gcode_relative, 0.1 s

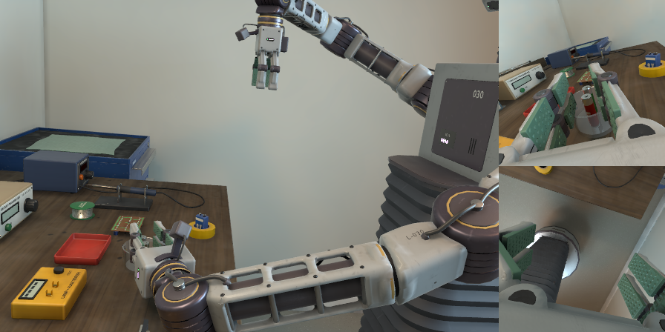R 562 -166 339, 0 0 -100, 0 -100 0, 112. L 790 200 69, 37 -93 2, -93 -37 1, 30. Camera 695 908 389, -11 -97 -23, -99 8 10

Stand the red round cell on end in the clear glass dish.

T2 G91 G1 X-1.1 Y1.5 Z3.4
